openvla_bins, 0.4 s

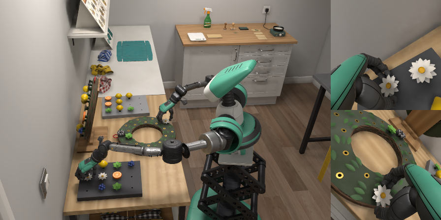R 1 67 2091, -3 83 56, -92 19 -34, 45, tips 15 15 124, 24 75 126, 6 76 125, -10 42 56, -22 42 51. L -403 344 1668, -3 84 55, 98 -10 20, 43, tips 15 -17 125, 24 -75 125, 6 -75 125, -10 -40 66, -21 -39 59. Base. Camera 1271, 2 -83 -56

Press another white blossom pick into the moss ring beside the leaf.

126 97 109 128 131 130 137 128 126 128 128 131 128 128 131 128 128 128 130 128 126 130 130 99 111 128 128 128 70 128 123 127 128 132 127 128 132 127 128 128 125 129 127 125 128 128 128
